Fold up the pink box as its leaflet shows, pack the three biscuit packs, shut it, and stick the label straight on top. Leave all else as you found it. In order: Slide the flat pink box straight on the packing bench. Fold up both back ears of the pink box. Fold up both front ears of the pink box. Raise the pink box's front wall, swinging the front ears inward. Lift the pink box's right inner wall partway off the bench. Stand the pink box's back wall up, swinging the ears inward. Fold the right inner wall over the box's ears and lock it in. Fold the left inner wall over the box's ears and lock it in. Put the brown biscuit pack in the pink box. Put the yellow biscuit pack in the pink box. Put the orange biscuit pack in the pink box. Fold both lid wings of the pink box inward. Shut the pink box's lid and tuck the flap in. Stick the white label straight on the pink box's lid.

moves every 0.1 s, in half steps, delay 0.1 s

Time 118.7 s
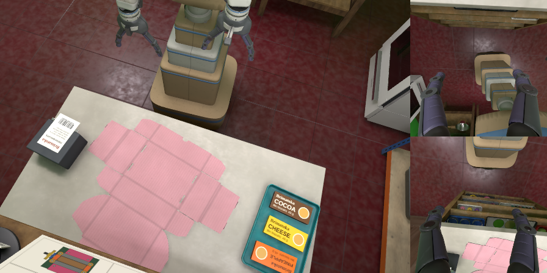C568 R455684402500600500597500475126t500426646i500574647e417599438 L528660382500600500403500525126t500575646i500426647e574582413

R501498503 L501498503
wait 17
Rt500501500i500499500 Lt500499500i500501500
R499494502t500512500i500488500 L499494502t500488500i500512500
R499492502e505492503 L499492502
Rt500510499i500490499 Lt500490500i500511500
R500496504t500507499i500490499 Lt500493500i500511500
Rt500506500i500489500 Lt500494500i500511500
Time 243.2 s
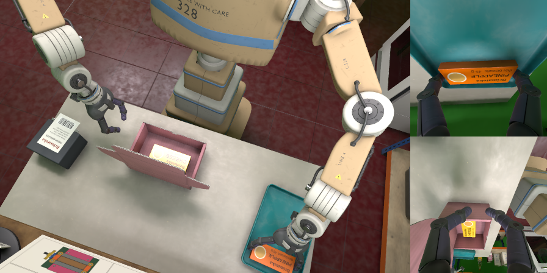C568 R445687333524597492533500594026t500479646i500521647e407603387 L563708235482589458592500460126t500572646i500428646e595621311

Lt500491502i500513503
Li500512503
Lt500492502
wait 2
L500464504
L500430504
L499406506
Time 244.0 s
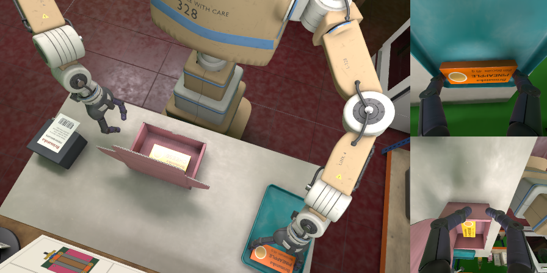C568 R445687333524597492533500594026t500479646i500521647e407603387 L563706235482589458592500460124t500571646i500430647e596620311

L494400513
L485402535500498500500
L475420566
L461448599501496498500e534460517
L451476623e527476513
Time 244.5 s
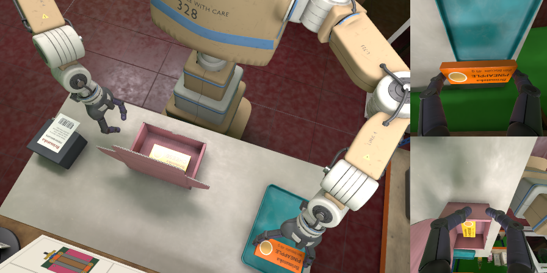C568 R445687333524597492533500594026t500479646i500521647e407603387 L560683241482589458592500461124t500571646i500430647e604606314

L446494634502496501500e510482507
L444496637e495484502
L445500636503498499500
L442498636503498499500
L440498633503496499500
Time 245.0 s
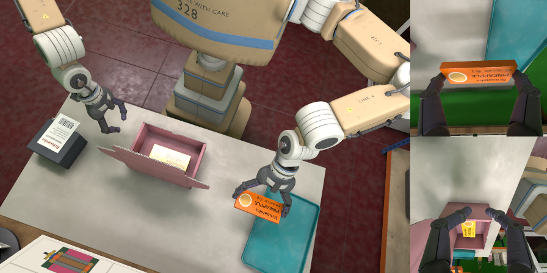C568 R445687333524597492533500594026t500479646i500521647e407603387 L547681274484589457593500464124t500571646i500430647e607601316

L431498627e392458489
L414498607502498501500e361444501
L402500581e353452515
L390500557e360476523
L385500540501500498500
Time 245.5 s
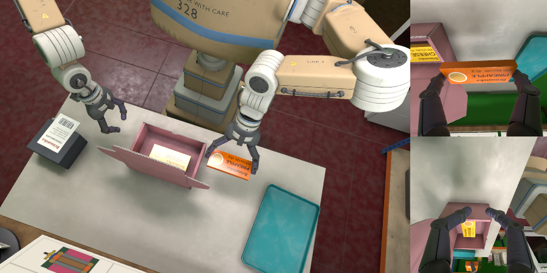C568 R445687333524597492533500594026t500479646i500521647e407603387 L526681302484589457594500466124t500571646i500430647e578590315

L380500531
L382498527
L380498526501500503500
L390502524
L420514519e432522538
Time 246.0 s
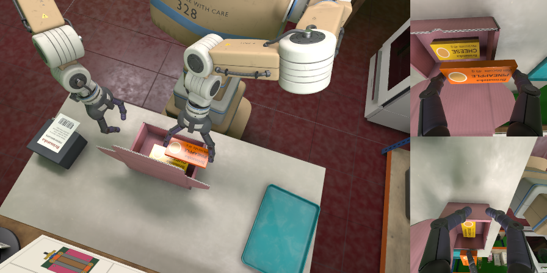C568 R445687333524597492533500594026t500479646i500521647e407603387 L495681309486589457594499467124t500571646i500430647e548592324

L453526510
L480520504
hold
hold
hold
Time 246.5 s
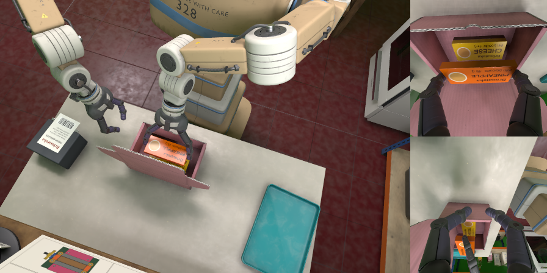C568 R445687333524597492533500594026t500479646i500521647e407603387 L483686312485589457594500467124t500571646i500430647e537596330

hold
hold
L504498500
L507498499
L507498499
hold
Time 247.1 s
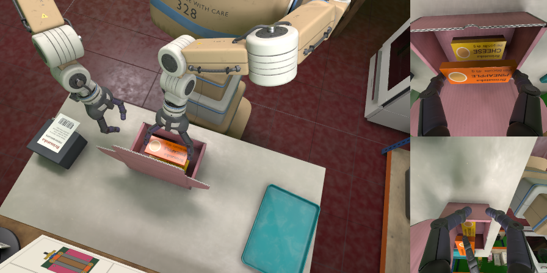C568 R445687333524597492533500594026t500479646i500521647e407603387 L483686311485589457594500467124t500571646i500430647e538596329

hold
L502502501
L502524501
L502548501
L504556502
L504552502
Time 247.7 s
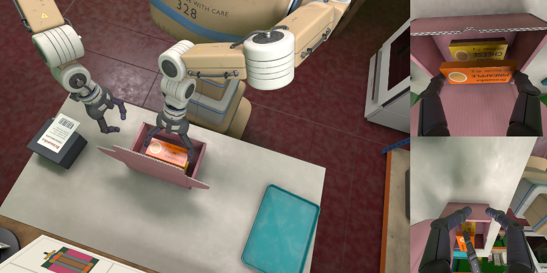C568 R445687333524597492533500594026t500479646i500521647e407603387 L483691311485589457594500467124t500571646i500430647e537600329

L504542502
L504530502t500494502i500508502
L504514502t500498501i500503501
Lt500501500i500499500
Lt500503500i500497500
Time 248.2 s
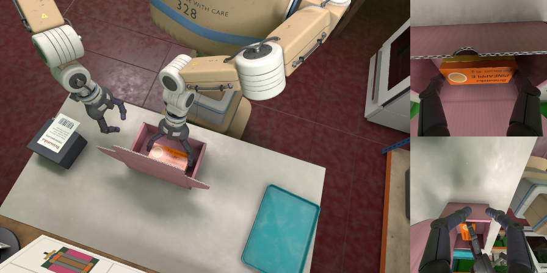C568 R445687333524597491533500594026t500479646i500521647e407603387 L483701311485589457594500467125t500571646i500430647e535607328

Lt500505499i500496499
Lt500508497i500492497
Lt500506497i500494497
Lt500503498i500496498
hold
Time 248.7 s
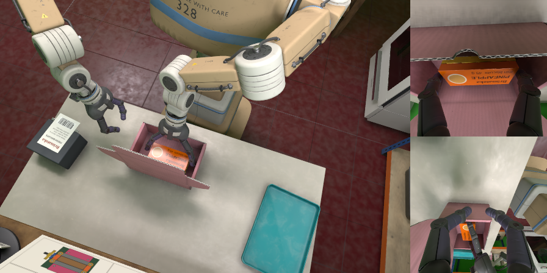C568 R445687333524597492533500594026t500479646i500521647e407603387 L483701311485589457594500467126t500580643i500422644e535607328

Lt500499500
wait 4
R504492502e502508496 L502492501e504514491
R504480502e497512496 L502480501e518534482
R502468501e497510496 L503468499e524542478
R504464502e500508496 L504466500e520540485
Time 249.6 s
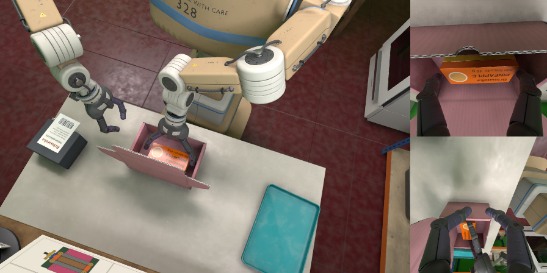C568 R445686333524597491533500594026t500479646i500521647e406604387 L483700311485589457594500467126t500579643i500421644e537610327

R503476504e503514495 L504476502e514540494
R503490504e503520495 L504490502e507534499
Le502518501
hold
hold
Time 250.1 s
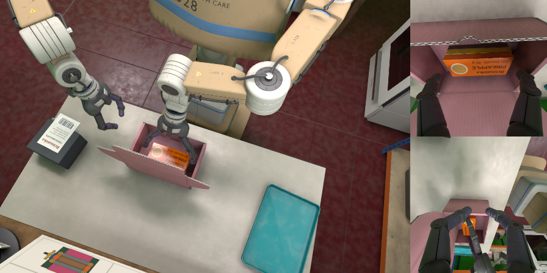C568 R445682333524597492533500594026t500479646i500521647e406607387 L483695311485589458594500467126t500579643i500421644e540618325

hold
L504470502t500489503i500510503e498472499
L507442504t500488503i500511503e499442497
L520424505500508500500t500490502e515420487
L536424504500518500500i500514501e540416477
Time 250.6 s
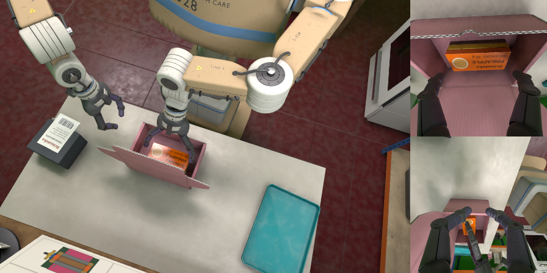C568 R445681333524597492533500594026t500479646i500521647e406606387 L484690311485589457594500467126t500571645i500428646e540612324

L547434494500534500500t500492500i500513500e569418467
L553448488500546500500t500492500i500512500e594428463
L554458484500556500500t500492500i500511500e614446462
L553464482501560503500t500494500i500512500e626470466
L553466479501560503500t500494500i500512500e631504468
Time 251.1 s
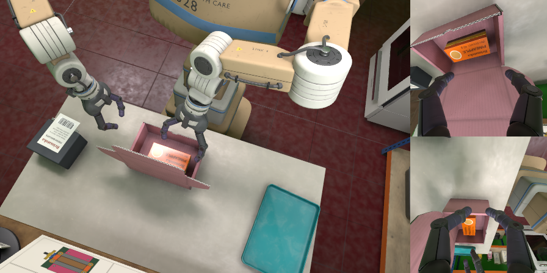C568 R445681333524597492533500594026t500479646i500521647e406607387 L494675310471589463579500438097t500559646i500446647e559593317

L551466478499560502500t500493500i500512500
L551468478499562502500t500492500i500512500
R500492500 L549466477499562502500t500491500i500512500
R495468496497500492500e493478505 L548468479499560502500t500491500i500512500
R491438487493500483500e487456518 L548468479499562502500t500492500i500512500
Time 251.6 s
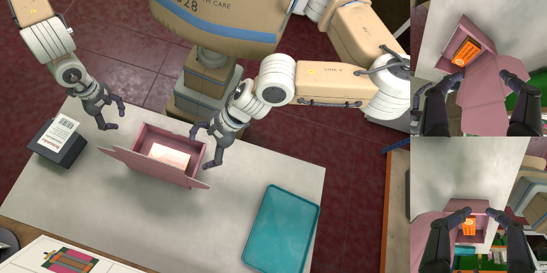C568 R445681333524597492533500594026t500479646i500521647e406606387 L507666304455588484535501406067t500547646i500464647e591594313

R484416479492500476500e490442520 L547468476499562502500t500491500i500512500
R483408472491500473500e497446516 L542468474499560502500t500488500i500505500
R483414458490500475500 L532470462499556502500t500488500i500504500
R485438448494500481500 L517476455499548502500t500488500i500502500
R489464437497500488500 L494482444497534501500t500499499i500505499
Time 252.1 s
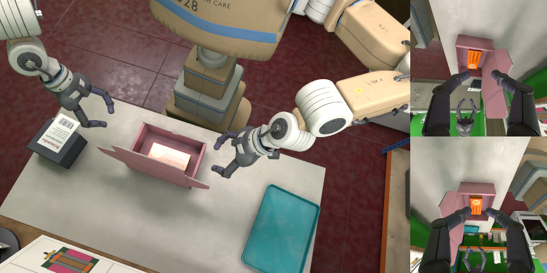C568 R442662326542589485533500594026t500479646i500521647e404594391 L518659297451587509483501401038t500531646i500477647e602593315

R490486433 L475492441498518499500t500497499i500509498
R494496435 L466496446t500498500i500502500
R494496444497502501500 L470498456498502499500t500494500i500504499
R498494468 L481498475t500497501i500496501
Lt500498501
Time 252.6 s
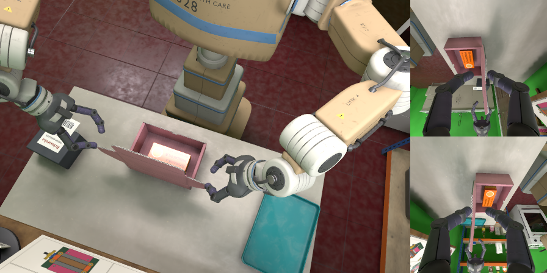C568 R439657308547587484533499594026t500479646i500521647e425593376 L513657283453587517466500406024t500524646i500483646e585590313

Lt500499500i500496501
L500496504
hold
L501498503
hold
R503498508 L499498506
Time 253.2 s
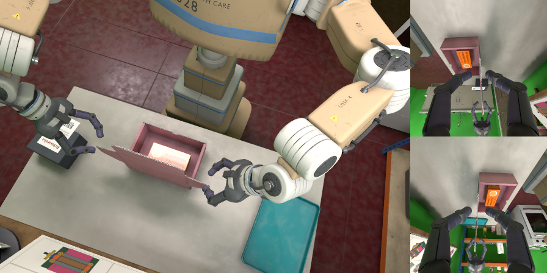C568 R439657307547587484533500594026t500479646i500521647e427594375 L512657281453587516466500406025t500521646i500480647e583590313

R504498511
L499500506
hold
hold
L501496503
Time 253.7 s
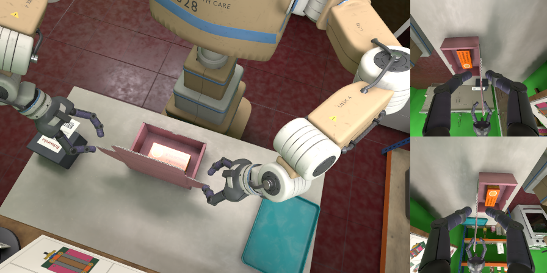C568 R439657307547587484533500594026t500479646i500521647e427593375 L512657282453587517466500406025t500521646i500480647e583590313

R505508504t500506500i500495500 L496506505t500496500i500505500
R512526499 L484524506502498501500
R518540495t500505500i500495500 L477536506t500496500i500505500
R523544494501500498500t500503499i500497499 L474540507t500499500i500502500
R518530495t500508497i500489496 L481530506t500494498i500509497
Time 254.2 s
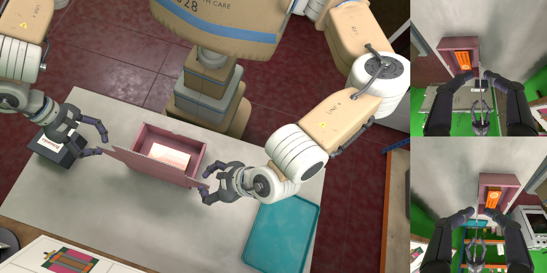C568 R442663306547587484533499594015t500485646i500516647e428597374 L508663282453586517467501406016t500517646i500484647e581593312

R510514503500502500500t500505500i500495500 L491514505500498500500t500496500i500505500
hold
Rt500502501i500499502 Lt500498501i500502501
R501498507500500500500t500504501i500497501 Lt500496501i500504501
Rt500505500i500496500 Lt500496500i500505500
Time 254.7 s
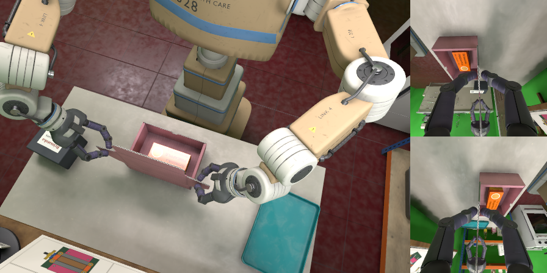C568 R444666305547587484534499594003t500491646i500510647e429600373 L506666282452586517468501405006t500512646i500490647e579596312

Rt500501500i500495500 Lt500495500i500505500
Rt500507496i500489495 Lt500495500i500500499
Rt500515492i500478488 Lt500492497i500513494
Rt500521488i500470481 Lt500485491i500524486
Lt500481488i500532480
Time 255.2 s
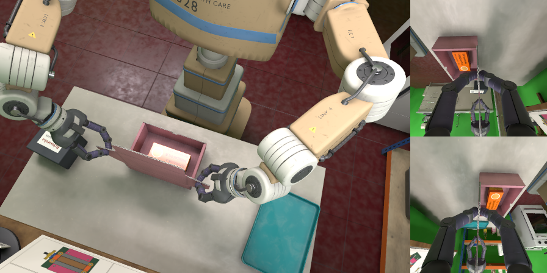C568 R444667305547587484534499594000t500494646i500507646e430600373 L506666282452586517468501405000t500507646i500493647e579596312

Rt500521488 L502496505
hold
Rt500520489
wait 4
R504500511501510498500 L501498507500492500500
R507502517500526496500e438504527 L502498514501474503500
